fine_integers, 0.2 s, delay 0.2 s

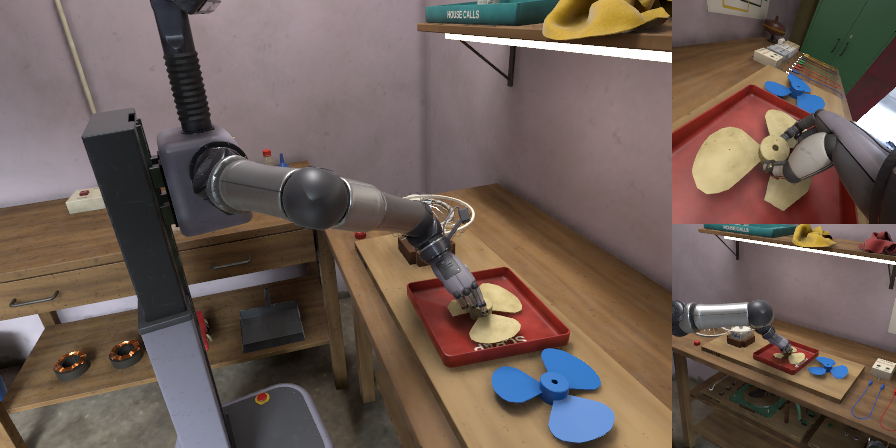R 453 -424 59, 46 -12 -88, -26 -97 0, 21, tips 12 16 105, 12 62 105, 5 38 53, -8 36 47. Camera -14 -981 588, 30 85 -44, 92 -38 -9
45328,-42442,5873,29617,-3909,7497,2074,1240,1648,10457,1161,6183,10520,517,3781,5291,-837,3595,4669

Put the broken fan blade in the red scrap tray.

45268,-42463,5892,29663,-3784,7507,2081,1235,1524,10458,1162,6393,10522,517,3783,5282,-835,3598,4661
